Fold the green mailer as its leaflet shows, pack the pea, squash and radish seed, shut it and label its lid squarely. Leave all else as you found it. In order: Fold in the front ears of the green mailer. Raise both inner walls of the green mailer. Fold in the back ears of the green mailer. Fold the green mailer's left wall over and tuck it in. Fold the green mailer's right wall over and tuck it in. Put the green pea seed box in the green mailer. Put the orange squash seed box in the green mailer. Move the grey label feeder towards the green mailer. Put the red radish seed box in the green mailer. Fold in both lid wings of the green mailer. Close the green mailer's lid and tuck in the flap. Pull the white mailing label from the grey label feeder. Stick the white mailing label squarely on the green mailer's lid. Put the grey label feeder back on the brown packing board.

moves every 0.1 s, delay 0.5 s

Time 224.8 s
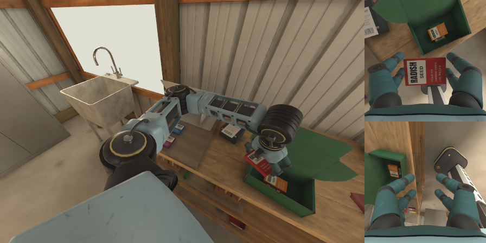C541 R610589244486597521455513412040t518472631i519528631m481528631r481472631e596546160 L570596312535592518546500411081t519549631i519452631m481451631r481549631e493560350 E560542

Lr500459494 B505492512
B505492513
B506491514
B506491514
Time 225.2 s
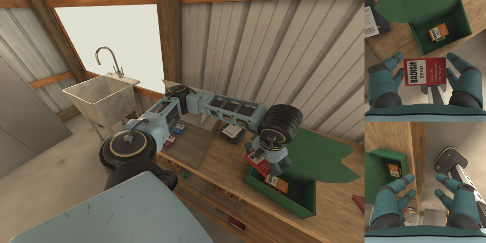C541 R610589244486597521455513412040t518472631i519528631m481528631r481472631e596546160 L571596312535592518546500411081t519549631i519452631m481451631r481549631e493560350 E560542

B506491514
B506491514
B506491515
Lm500541494 B506491514
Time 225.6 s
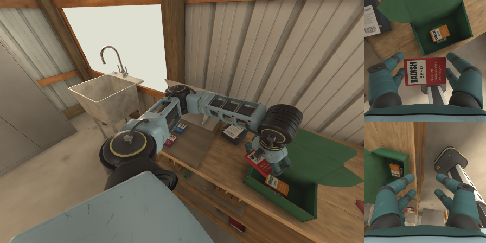C541 R610589244486597521455513412040t518472631i519528631m481528631r481472631e595546160 L570596312535592518546500411081t519549631i519452631m481451631r481549631e493560350 E560542

B505491513
B505492512
B505493512
B504494510
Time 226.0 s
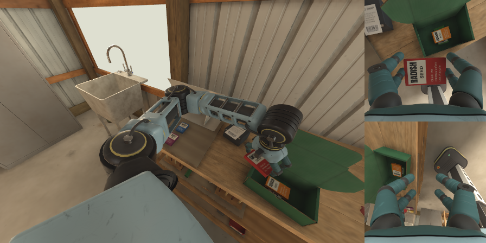C541 R610589244486597521455513412040t518472631i519528631m481528631r481472631e596546160 L570596312535592518546500411081t519549631i519452631m481451631r481549631e493560350 E560542

B503495508
B502496506
B502497505
B501498503
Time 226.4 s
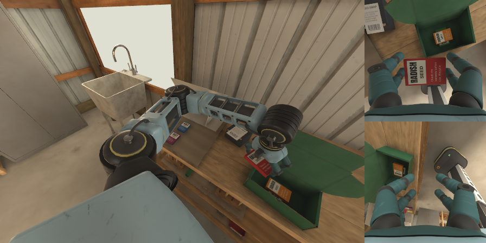C541 R610589244486597521455513412040t518472631i519528631m481528631r481472631e596546160 L570596312535592518546500411081t519549631i519452631m481451631r481549631e493560350 E560542

hold
B501499501
B502498503
B502497505
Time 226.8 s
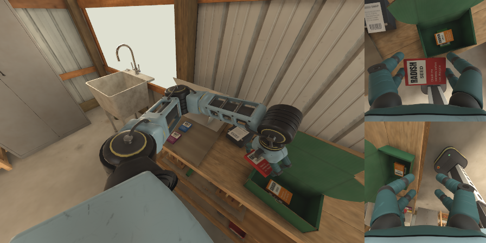C541 R610589244486597521455513412040t518472631i519528631m481528631r481472631e596546160 L570596312535592518546500411081t519549631i519452631m481451631r481549631e493560350 E560542

B502496507
B503494508
B504493510
B505493511
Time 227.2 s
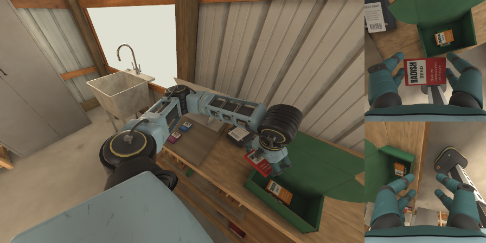C541 R610589244486597521455513412040t518472631i519528631m481528631r481472631e596546160 L571596312535592518546500411081t519549631i519452631m481451631r481549631e494560350 E560542

B505492513
B506491514
B506491514
B506491514
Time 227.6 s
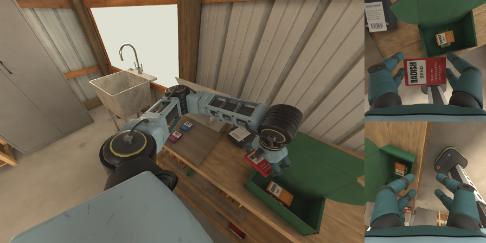C541 R610589244486597521455513412040t518472631i519528631m481528631r481472631e596546160 L571596312535592518546500411081t519549631i519452631m481451631r481549631e493560350 E560542

B506491514
B506491515
B506491514
B505491514
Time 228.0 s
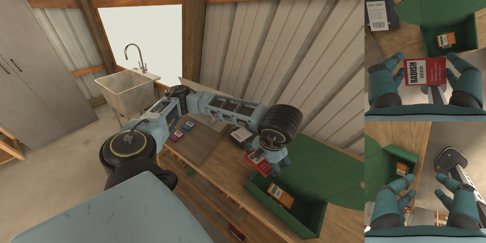C541 R610589244486597521455513412040t518472631i519528631m481528631r481472631e595546160 L570596312535592518546500411081t519549631i519452631m481451631r481549631e493560350 E560542

B505492513
B505493512
B505493510
B504494508
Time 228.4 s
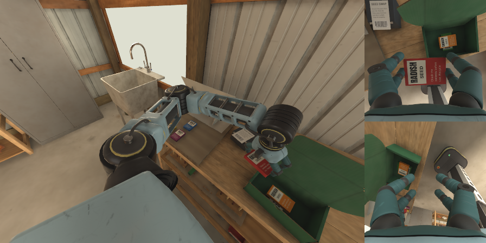C541 R610589244486597521455513412040t518472631i519528631m481528631r481472631e596546160 L570596312535592518546500411081t519549631i519452631m481451631r481549631e493560350 E560542

B503495507
B502497505
B501498504
hold
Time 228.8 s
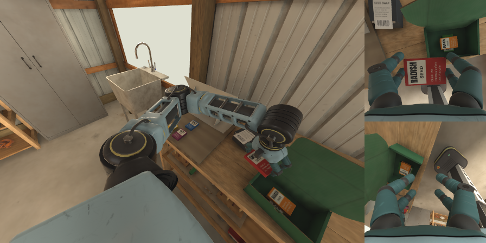C541 R610589244486597521455513412040t518472631i519528631m481528631r481472631e596546160 L570596312535592518546500411081t519549631i519452631m481451631r481549631e493560350 E560542

B501498503
B503496506
B505492512
B507490516
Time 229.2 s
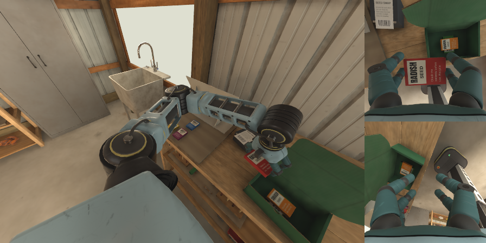C541 R610589244486597521455513412040t518472631i519528631m481528631r481472631e596546160 L570596312535592518546500411081t519549631i519452631m481451631r481549631e493560350 E560542

B508487519
B509487521
B508487521
B508488519
